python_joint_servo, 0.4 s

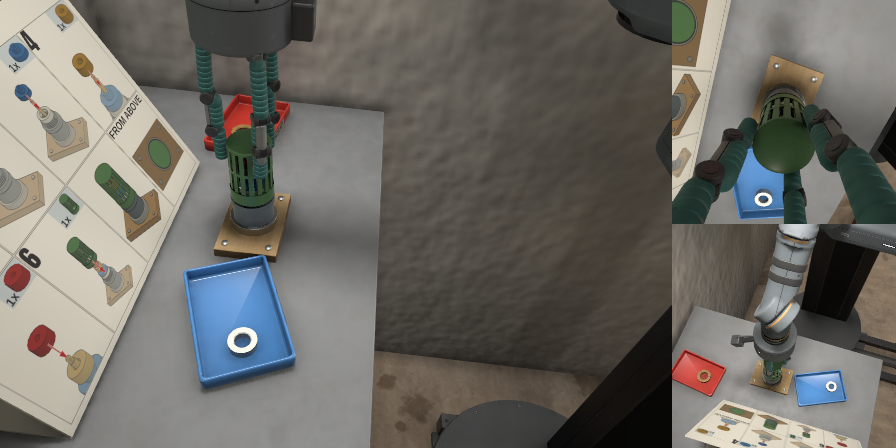R joints 36 -32 41 106 -10 39 -166, 559 -118 129, 0 0 -100, -47 -88 0, 52. Torso joints 848. Base. Camera 438 353 485, 2 -71 -70, -99 -9 7
arm.servo_j([0.631, -0.560, 0.714, 1.842, -0.171, 0.677, -2.900])
arm.gripper.move(0.052)
torso.move(0.848)
base.move(0.000, 0.000, 0.000)

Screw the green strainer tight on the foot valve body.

arm.servo_j([0.619, -0.544, 0.713, 1.846, -0.170, 0.674, -2.786])
arm.gripper.move(0.040)
